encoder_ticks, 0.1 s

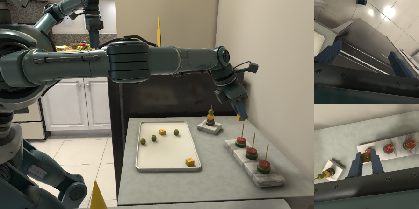R joints 98 41 -104 63 -100 61 42, 680 -362 138, 48 -13 -87, -28 -96 -1, 20. L joints 137 57 -103 119 125 -101 62, 329 229 308, 0 0 -100, 0 100 0, 110. Torso joints 340. Base. Camera 151 -891 430, 38 86 -35, 92 -40 0
3162,2520,861,2765,912,2746,2529,20,3608,2701,872,3402,3468,895,2756,110,340,0,0,2048

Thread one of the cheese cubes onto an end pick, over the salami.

3151,2498,867,2716,921,2738,2502,19,3608,2701,872,3402,3468,895,2756,110,340,0,0,2048
